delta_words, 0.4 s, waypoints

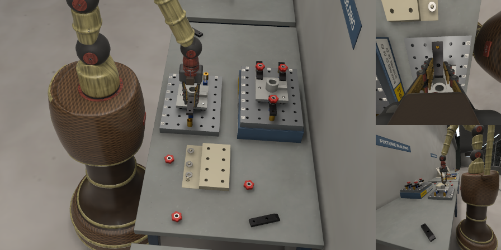R 8 1296 1306, 0 100 0, -100 0 8, 28. Base. Camera 1427, 0 74 67, 100 0 0

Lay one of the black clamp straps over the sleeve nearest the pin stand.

R left 1 down 6 tipaway 0 close 9 B500500500
